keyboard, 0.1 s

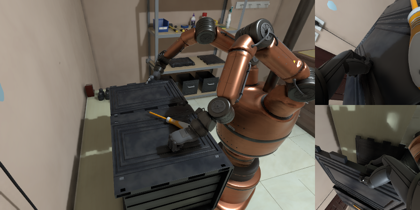R -60 486 861, -49 1 -87, -1 100 2, 13, tips 12 22 103, 18 48 106, 1 48 105, -10 48 103. L 59 483 392, -21 98 -5, 94 21 25, 0, tips 29 -55 85, 17 -36 53, 5 -33 54, -8 -32 49. Camera 788, 0 59 81, 100 -1 0

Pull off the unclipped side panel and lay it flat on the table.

R> a2 r11 w8 x13 L> thumb -1 -1 0
